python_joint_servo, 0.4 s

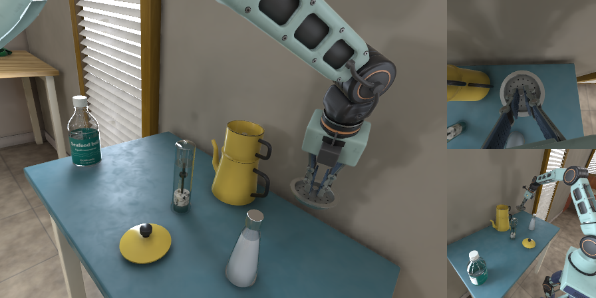R joints 37 41 1 71 18 52 -50, 620 -346 170, 39 3 -92, 8 -100 0, 14. Torso joints 420. Base. Camera 97 -380 468, 79 42 -45, 53 -84 14
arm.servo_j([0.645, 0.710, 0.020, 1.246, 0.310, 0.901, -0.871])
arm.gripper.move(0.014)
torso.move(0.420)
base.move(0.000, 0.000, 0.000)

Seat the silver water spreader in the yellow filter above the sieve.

arm.servo_j([0.531, 0.589, 0.000, 1.218, 0.263, 1.019, -0.715])
arm.gripper.move(0.000)
